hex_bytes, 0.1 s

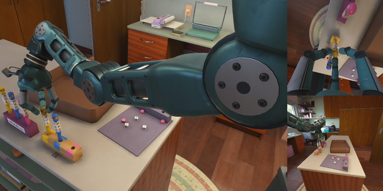R -309 446 552, 0 100 0, 64 0 77, 24, tips 0 -21 152, 18 10 152, -17 10 152. Base. Camera 614, 3 56 83, 100 -6 0

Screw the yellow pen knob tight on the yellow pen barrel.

800800800802801742D918008137FF7EF7F37FB81A7F17FF800800800
